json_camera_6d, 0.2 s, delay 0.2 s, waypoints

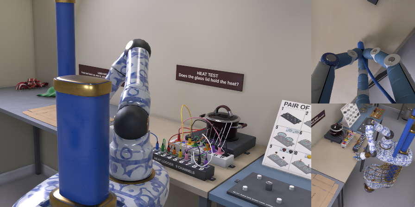R -142 194 1485, 49 54 69, -49 82 -30, 2, tips 0 -10 146, 7 4 147, -7 4 147. Base. Camera 590, 4 -97 -24
{"arm": {"position": [-0.142, 0.194, 1.485], "rotation": [0.725, 0.189, -0.662, -0.488, 0.819, -0.301], "gripper": 0.002, "thumb": [0.000, -0.010, 0.146], "index": [0.007, 0.004, 0.147], "middle": [-0.007, 0.004, 0.147]}, "base": [0.000, 0.000, 0.000]}

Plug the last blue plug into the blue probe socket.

{"arm": {"position": [-0.126, 0.143, 1.477], "rotation": [0.679, 0.259, -0.686, -0.585, 0.756, -0.293], "gripper": 0.000, "thumb": [0.000, -0.005, 0.144], "index": [0.005, -0.001, 0.145], "middle": [-0.004, 0.001, 0.145]}, "base": [0.000, 0.000, 0.000]}
